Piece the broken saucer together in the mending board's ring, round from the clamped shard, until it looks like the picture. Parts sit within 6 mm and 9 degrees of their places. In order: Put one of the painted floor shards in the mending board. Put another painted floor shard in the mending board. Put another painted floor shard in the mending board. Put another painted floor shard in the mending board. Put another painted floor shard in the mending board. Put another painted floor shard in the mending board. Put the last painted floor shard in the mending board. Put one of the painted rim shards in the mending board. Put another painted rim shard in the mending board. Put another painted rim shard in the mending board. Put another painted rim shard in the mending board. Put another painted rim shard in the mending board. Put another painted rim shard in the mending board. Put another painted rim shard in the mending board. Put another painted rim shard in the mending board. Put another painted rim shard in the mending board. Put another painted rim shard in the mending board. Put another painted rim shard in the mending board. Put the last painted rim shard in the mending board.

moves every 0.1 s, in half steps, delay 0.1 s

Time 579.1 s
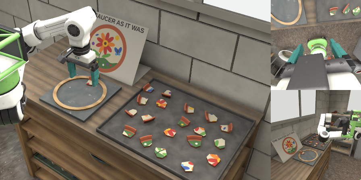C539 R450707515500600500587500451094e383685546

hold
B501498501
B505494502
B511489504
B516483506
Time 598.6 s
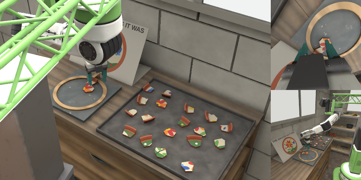C539 R456762582500600500409500459062e398663539

R621496471498522500500
R621500471498520500500
R621502469500520500500
R621504469500522500500
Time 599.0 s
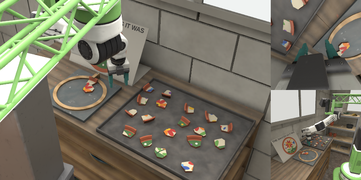C539 R482761576499600500403499474062e411668552

R621504471500522498500e596522555
R619508471500522498500e602524549
R617510472500520500500e605524542
R609514473500518500500e603526532
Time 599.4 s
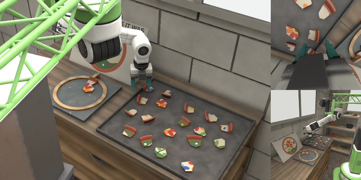C539 R508762570500600500400500490062e432673564

R594518477500516500500e592522522
R564528483500512498500
R537536491502506498500
R514532496
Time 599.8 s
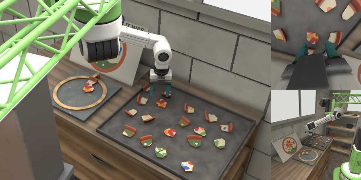C539 R527766565499600500400499502062e451679569

R504520499
R500510500500500500500
hold
hold
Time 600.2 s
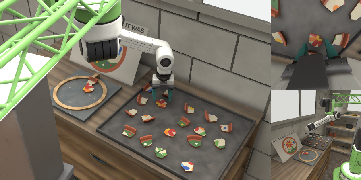C539 R530772564500600500400500503062e454682568

hold
R498508500500502500500
R498518500500504500500
R500522500
R500520500
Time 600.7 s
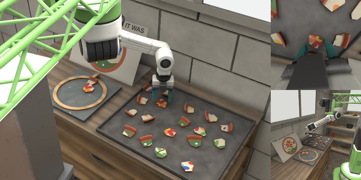C539 R530774564500600500400500505062e454683568

R500518498
R500514500
R500510500
R500508500
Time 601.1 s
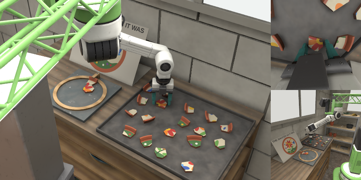C539 R530778564500600500400500505062e455685567

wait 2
R500500500500500500460
R500500500500500500460
R500500498500500500460
hold
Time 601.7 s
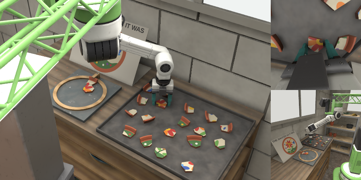C539 R530779564500600500400500505062e455686567

hold
R500498500500500500460
R500498500500500500490
R500500500500500500490
R500500500500500500490
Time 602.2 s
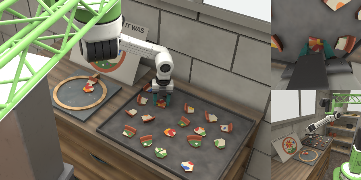C539 R530779564500600500400500505050e455686567

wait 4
R500490500
R500476500
R496452501500498500500
R484434504500492500500
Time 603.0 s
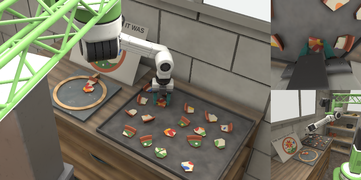C539 R530777564500600500400500505050e454685567

R457434512500480500500
R428446520500468500500e422464493
R403466526498454500500e402472477
R385482530498446500500e389482459
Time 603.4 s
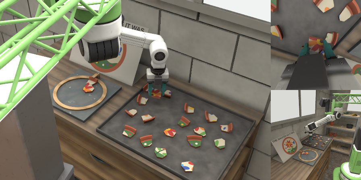C539 R523765566500600500400500494050e443677567

R375490531500442500500e388486447
R375492531500442500500
R375496531500442502500
R375496533500442502500
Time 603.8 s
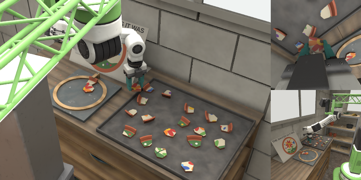C539 R495761574501600500413501451050e419674556

R375498533500442500500
R375500533500442500500
R375504531500442500500e445492435
R375506533500442500500
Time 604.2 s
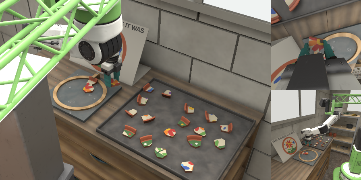C539 R468761581500600500442500418050e402672541

R375506533500444502500
R379508531500444502500
R391512529500448500500
R409520525500458500500e488508473
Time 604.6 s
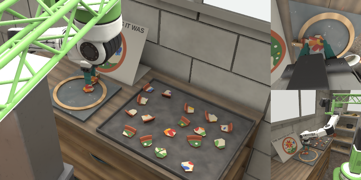C539 R441762588500600500482500402050e393672528

R440532516502472502500
R471540506502486502500
R490536501
R498522502500500500500
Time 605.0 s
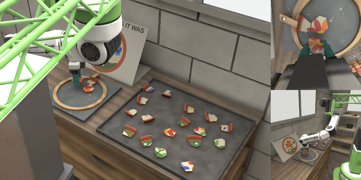C539 R427769592500600500505500400050e393676525

R502510500500500500500
hold
R500500500
hold
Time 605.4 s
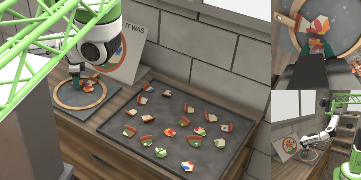C539 R427772592500600500505500400050e394678525

hold
R502502500
R504508501
R504510501
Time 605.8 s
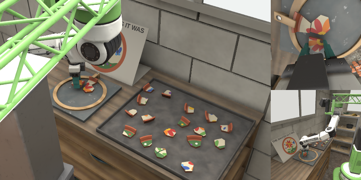C539 R427773592500600500505500400050e394678525

R504508501
R506508499
R506510497
R504508497
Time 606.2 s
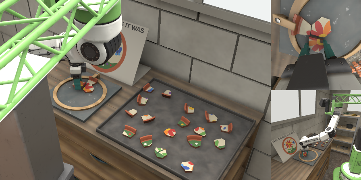C539 R429775592500600500505500400050e395680526

R502506500
R502504500
R500502500
hold
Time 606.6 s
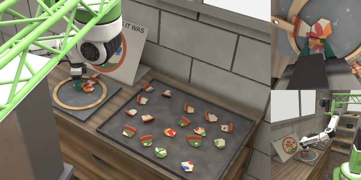C539 R429776592500600500505500400050e395681526

R500500500
hold
R500500500500500500510
R500500500500500500506
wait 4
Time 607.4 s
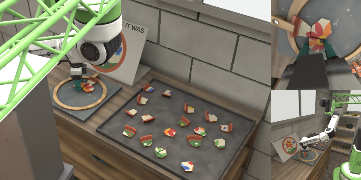C539 R429776592500600500505500400056e395681526

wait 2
R500490500
R502478500500500500504
R507456495500496500500
R519438491500492500500e484462498
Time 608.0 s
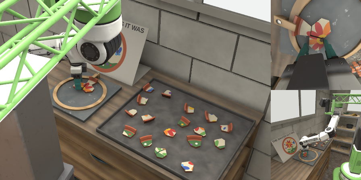C539 R429773592500600500506500400056e395680526

R546440480500480500500e488466502
R574454468498470500500
R597472454500460500500
R608486447500454500500
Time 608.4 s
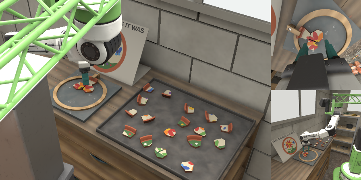C539 R441762587499600500523500403060e393674526

R613494442500452498500
R611494440500452500500e527534522
R609496439498452500500
R606496435498452500500
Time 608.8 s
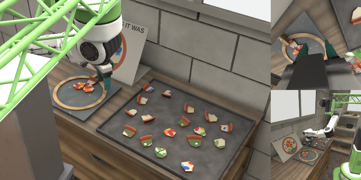C539 R465760574500600501555501417060e397680529

R606498433500452500500
R604500431500450500500
R603502429500450498500
R601502425500452500500
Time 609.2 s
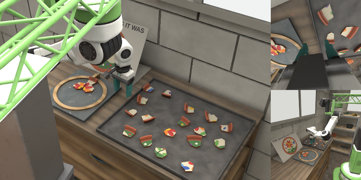C539 R488760559500600500581500442060e407693533

R598504422500452500500
R598504422500452500500
R596506420500452500500e588556510
R593508416500452500500e588526538
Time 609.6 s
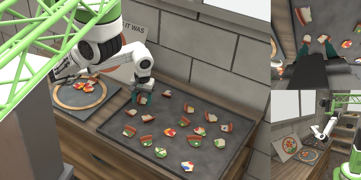C539 R509761543500600500597500474060e424710533

R591510415500452500500e593516542
R589510413500452498500e599518533
R582512418500456498500e596518521
R569518428500462500500e586518508
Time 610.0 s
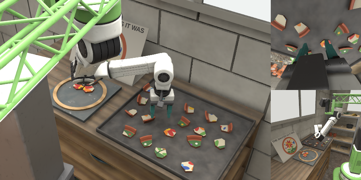C539 R528763524500600500600500509060e445715540

R547528449500472500500e559512502
R528538470500484498500e528510496
R511532488e505506493
R503520495500498498500e497504494
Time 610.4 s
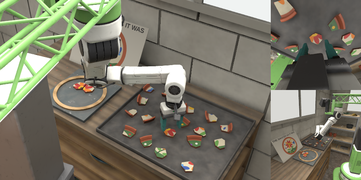C539 R537769515499600500596500526060e459718541

R500510500
hold
hold
hold
R500508502
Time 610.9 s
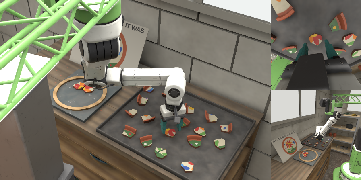C539 R538772514500600500596500527060e458719540

R500518502
R498522500
R498522498
R500518500
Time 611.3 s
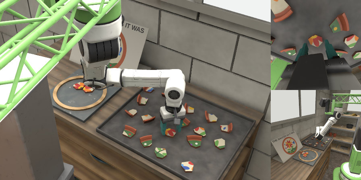C539 R538774515500600500596500527060e458719540

R500514500
R500512500
R500510500
hold
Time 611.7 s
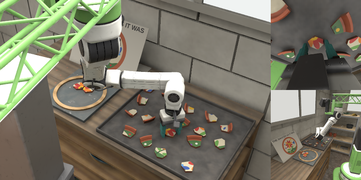C539 R537778514500600500596500527060e458720539

hold
R500498500498500500460
R500498500498500500460
R500500500500500500460
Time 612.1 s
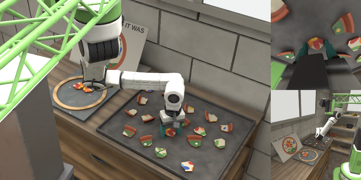C539 R537779514500600500596500527060e457720539

hold
R500500500500500500460
R500500500500500500460
R500500500500500500490
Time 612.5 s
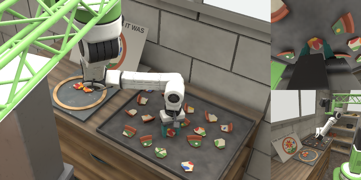C539 R537779515500600500596500527047e457720539

R500500500500500500490
R500500500500500500490
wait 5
R500490500
R500478500
R498458502500502500500
R491440507
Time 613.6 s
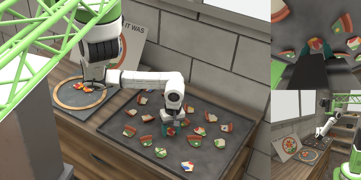C539 R537777515500600500596500527047e457720539

R473436524500506500500
R453444543500510502500e455458537
R430462562500514502500e426444536
R415478572500516500500e401438528
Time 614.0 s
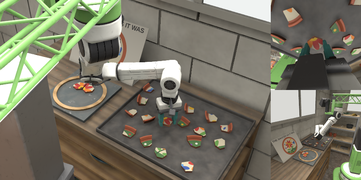C539 R532764520500600500597500523047e452714544

R405488576500518500500e391432515
R403490574500518500500e392428505
R401492570498518500500e394426492
R398494569498518502500e401426483
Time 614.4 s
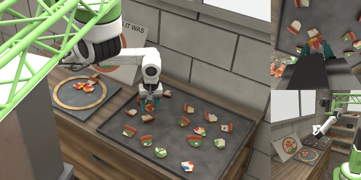C539 R515761534500600500599500511047e430700548

R398496567500518502500e408426476
R396498563500518500500e413428468
R395500561500518500500e420432461
R393500559500518500500e429434457
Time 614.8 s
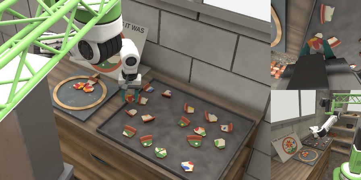C539 R490760550500600500600500496047e409684543

R393502555500518500500e439440456
R390504554500518500500e447448455
R388504550500520500500e453452454
R387506546500520500500e459456455
